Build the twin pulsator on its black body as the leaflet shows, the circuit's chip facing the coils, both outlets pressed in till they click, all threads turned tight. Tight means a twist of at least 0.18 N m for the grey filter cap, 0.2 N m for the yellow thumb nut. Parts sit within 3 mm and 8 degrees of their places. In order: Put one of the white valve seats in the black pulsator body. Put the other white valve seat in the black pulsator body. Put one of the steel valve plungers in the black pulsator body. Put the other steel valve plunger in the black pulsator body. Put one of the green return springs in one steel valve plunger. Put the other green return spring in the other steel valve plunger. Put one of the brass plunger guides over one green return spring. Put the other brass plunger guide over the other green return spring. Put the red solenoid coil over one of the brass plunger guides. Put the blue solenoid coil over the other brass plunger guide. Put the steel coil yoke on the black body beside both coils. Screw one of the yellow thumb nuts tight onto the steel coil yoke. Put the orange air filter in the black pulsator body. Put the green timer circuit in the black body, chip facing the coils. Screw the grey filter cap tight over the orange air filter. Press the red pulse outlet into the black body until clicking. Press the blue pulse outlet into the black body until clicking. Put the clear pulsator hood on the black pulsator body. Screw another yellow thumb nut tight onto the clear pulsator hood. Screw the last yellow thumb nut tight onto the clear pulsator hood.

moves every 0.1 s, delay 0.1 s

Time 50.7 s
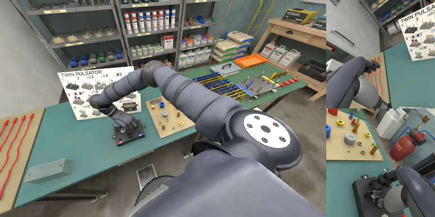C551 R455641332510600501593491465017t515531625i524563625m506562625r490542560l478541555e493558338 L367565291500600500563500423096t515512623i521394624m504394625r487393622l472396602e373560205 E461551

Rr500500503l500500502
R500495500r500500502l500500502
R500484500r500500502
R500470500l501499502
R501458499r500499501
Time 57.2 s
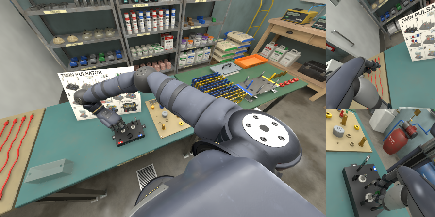C551 R441633326506600497589493456003t515537625i524556626m506556626r490540561l478540555e486560333 L367565291500600500563500423096t515512623i521394624m504394625r487393622l472396602e373560205 E461551

hold
R501502501
R500504500
R500506500
R500507500
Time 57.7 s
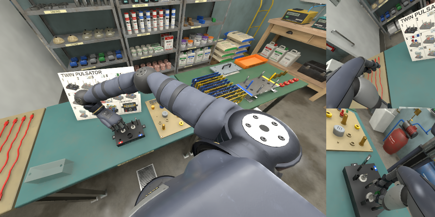C551 R441635327506600497589494456003t515537625i524556626m506556626r490540561l478540555e486561332 L367565291500600500563500423096t515512623i521394624m504394625r487393622l472396602e373560205 E461551

R500507500
R500506500
hold
hold
R500500499
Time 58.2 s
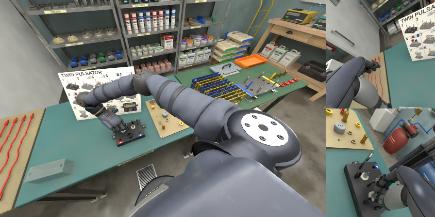C551 R441637327506600497589493456003t515537625i524556626m506556626r490540561l478540555e486563331 L367565291500600500563500423096t515512623i521394624m504394625r487393622l472396602e373560205 E461551

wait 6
Rt500502499i500499499m500499499
Rt500499500i500499500m500499500
Rt500498500i500502500m500502500
Rt500497500i500503500m500503500
Rt500497500i500505500m500505500
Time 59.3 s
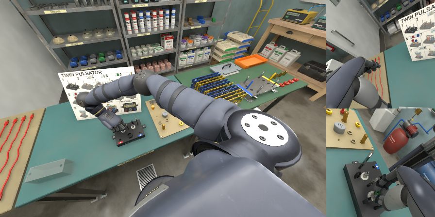C551 R441637326506600497589493456006t515536625i524557626m506557626r490540561l478540555e486563331 L367565291500600500563500423096t515512623i521394624m504394625r487393622l472396602e373560205 E461551

Rt500495500i500506500m500505500r500500501l500500501
Rt500497500r500500502l500500502
Ri500502500
Rr500500502l500500502
Rr500500502l500500502
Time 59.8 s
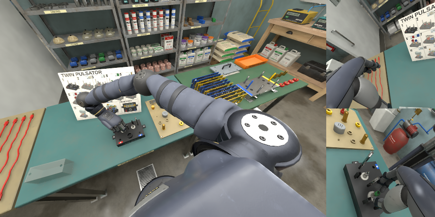C551 R441637327506600497589493456016t515531625i524563626m507562625r490540563l478540557e486563331 L367565291500600500563500423096t515512623i521394624m504394625r487393622l472396602e373560205 E461551

R500492499
R500480499r500500502
R502466500l501499501
R505456500
R517464501
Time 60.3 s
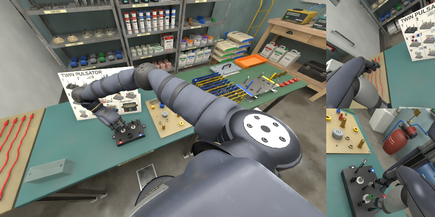C551 R442624326506600497590494456016t515531625i524563626m507562625r490540566l479539559e488555335 L367565291500600500563500423096t515512623i521394624m504394625r487393622l472396602e373560205 E461551

R536486503e533482524 Le500499500
R549504504
R554509505
R554510504
R553510504
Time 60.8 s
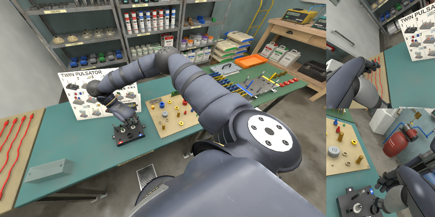C551 R465623328505600497590494456016t515531625i524563626m507562625r490540566l479539559e510549348 L367565291500600500563500423096t515512623i521394624m504394625r487393622l472396602e373560205 E461551

R552510504
R552509506500501499500
R552510508
R552510509
R552510511e548497503
